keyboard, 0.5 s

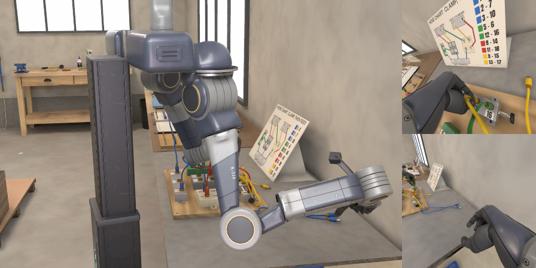R 370 483 1084, -32 81 49, 70 -14 70, 14, tips 15 27 124, 15 67 125, 6 44 74, -10 41 66, -22 39 60. L 141 572 1825, 5 100 -5, -60 -1 -80, 0, tips 15 -36 125, 16 -56 127, 6 -44 74, -10 -40 66, -22 -39 59. Base. Camera 1524, 0 25 97, 100 1 0

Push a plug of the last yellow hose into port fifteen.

R> x1 L> a1 f6 thumb 1 -13 -4 index 2 10 -5 middle 0 0 -4 ring 0 0 -5 little 1 -1 -3
